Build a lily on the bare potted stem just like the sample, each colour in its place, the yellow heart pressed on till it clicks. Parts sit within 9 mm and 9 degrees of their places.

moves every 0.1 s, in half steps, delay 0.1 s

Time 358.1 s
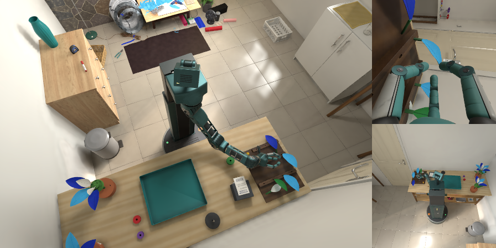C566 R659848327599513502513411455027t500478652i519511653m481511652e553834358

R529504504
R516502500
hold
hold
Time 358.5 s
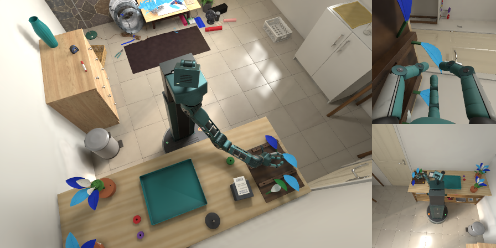C566 R663848328599513502513411455027t500478652i519511653m481511652e556831358

hold
R512500500i499499500m501500500
R526502501t500503499i495497498m505497498
R536502499t500501501i498499500m502499500
R536504499t500501500i498499499m502499499
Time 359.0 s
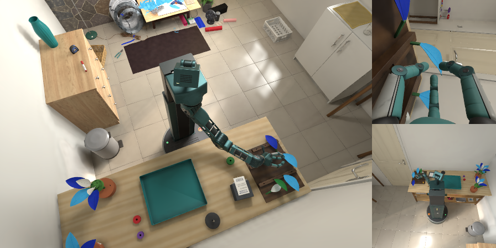C566 R667849328599513502513411455023t500479652i516510652m483510652e559827357

R530504500t500503499i495497498m505497498
R522504501t500501500i499500500m500500501
R516502500t500503499i496498499m503498499
R512500498t500499501i503502502m497502502
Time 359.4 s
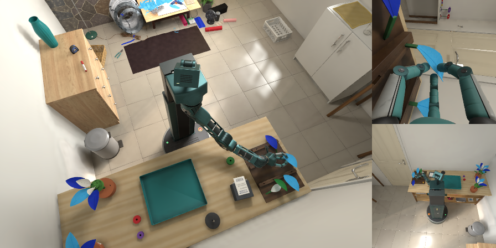C566 R673850328599513502513411455018t500481652i514508651m486508651e564822355

hold
hold
hold
Rt500504500i496498500m504498500
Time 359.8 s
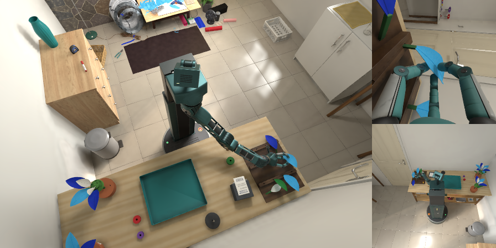C566 R674850328599513502513411455021t500481652i516509653m484509653e565821355

hold
Rt500505500i495497500m505497500
Rt500504500i495497500m505497500
Rt500504500i495497500m505497500
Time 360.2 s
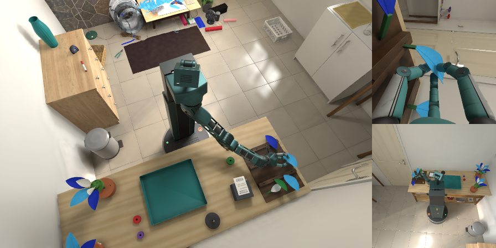C566 R674850328599513502513411455011t500486652i512507653m488507653e565821355

Rt500504501i497498500m505497500
Rt500504500i500500499m506497499
Rt500505500m507496499
Rt500502499i494497498m504498498
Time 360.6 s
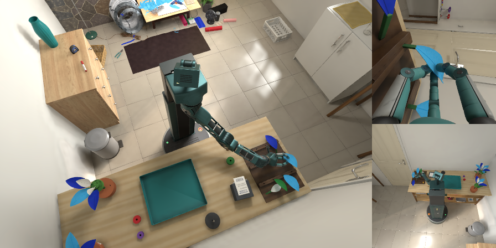C566 R674850328599513502513411455006t500490653i512507653m492505654e564821355

Rt500504497i490494495m507496495
Rt500507496i485492493m510494493
Rt500508495i486492492m511493492
R500496500t500507496
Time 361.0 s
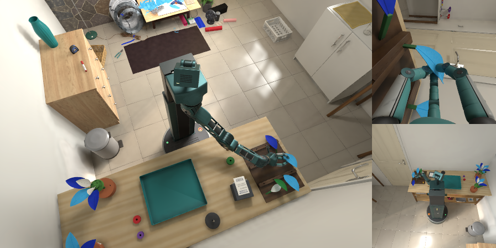C566 R674850328599513502513411455002t500492652i511506653m493504652e564821355

R500488500
R500480500t500506497i486492492m510494494
R500472500
R502466498
